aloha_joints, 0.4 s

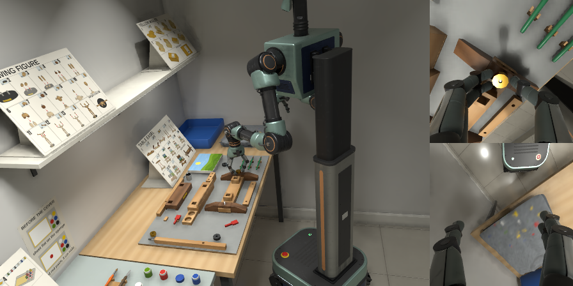R joints 5 0 107 0 -112 -90, 433 -238 162, 0 0 -100, 0 100 0, 126, tips 0 -75 146, 12 74 147, -12 74 147. L joints -26 11 117 10 -90 71, 274 276 65, 0 0 -100, -40 -92 0, 29, tips 0 24 145, 12 -22 146, -12 -23 146. Torso joints 874. Base. Camera -980 1276 992, 74 -52 -42, -62 -77 -15
[-0.458, 0.191, 2.041, 0.174, -1.574, 1.245, 0.23, 0.000, 0.024, 0.145, 0.012, -0.022, 0.146, -0.012, -0.023, 0.146, 0.089, 0.000, 1.865, -0.001, -1.955, -1.572, 1.00, 0.000, -0.075, 0.146, 0.012, 0.074, 0.147, -0.012, 0.074, 0.147, 0.874, 0.000, 0.000, 0.000]

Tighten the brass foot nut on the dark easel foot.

[-0.453, 0.190, 2.039, 0.175, -1.577, 2.157, 0.23, 0.000, 0.024, 0.145, 0.012, -0.022, 0.146, -0.012, -0.022, 0.146, 0.089, 0.000, 1.865, -0.001, -1.955, -1.572, 1.00, 0.000, -0.075, 0.146, 0.012, 0.074, 0.147, -0.012, 0.074, 0.147, 0.874, 0.000, 0.000, 0.000]
